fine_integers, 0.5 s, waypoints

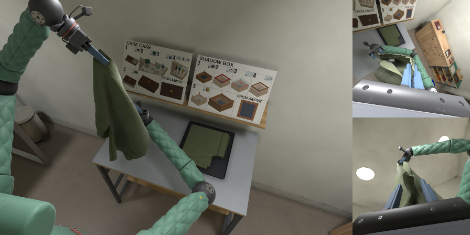R 707 8 1305, -40 16 90, -15 96 -24, 48. L 606 -7 1646, 11 -62 -78, -66 -63 41, 3. Base. Camera 86 -432 2101, 61 20 -77, 31 -95 1
70717,840,130451,-2046,-3936,2007,4799,60583,-712,164565,23671,-8395,4431,345,0,0,0

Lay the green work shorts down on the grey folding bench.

68294,1830,135103,-2057,-3933,2003,4799,60608,-680,164619,23685,-8408,4434,0,-24,5,2
